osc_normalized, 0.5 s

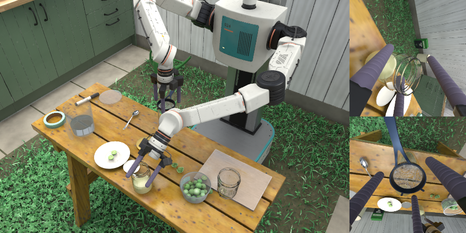R 591 -91 872, 5 2 -100, -83 55 -3, 105. L 943 41 827, 80 -10 -59, 58 -7 81, 86. Camera 1377 554 1725, -59 -45 -68, -60 80 -1

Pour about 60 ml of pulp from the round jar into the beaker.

[0.000, 0.000, 0.000, 0.000, 0.000, 0.000, -0.80, 0.000, 0.000, 0.000, 0.000, 0.000, 0.000, 0.21]
